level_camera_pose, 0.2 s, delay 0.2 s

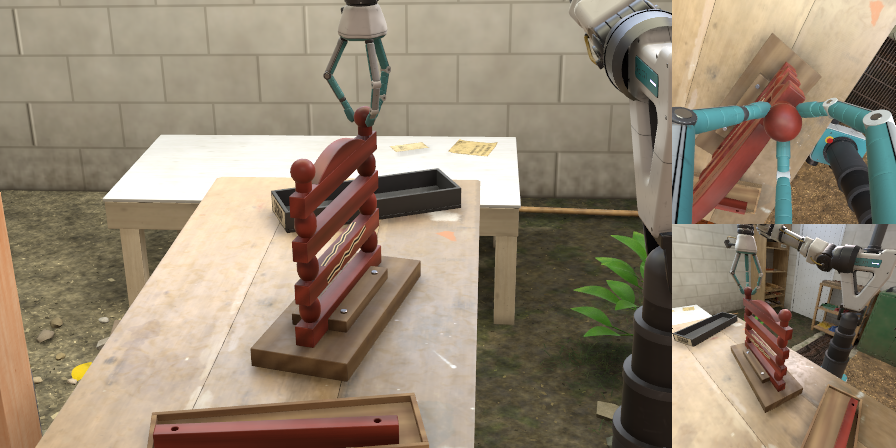R 32 560 1830, 0 100 0, 98 0 -20, 31, tips 0 -21 198, 17 11 198, -21 11 199. Base. Camera 1612, -1 39 92, 100 4 0
R508640707500600500598500480031t500500500i500500500m500500500 B500500500

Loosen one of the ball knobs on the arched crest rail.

R508640708500600500599500511034t500499500i502502500m498501500
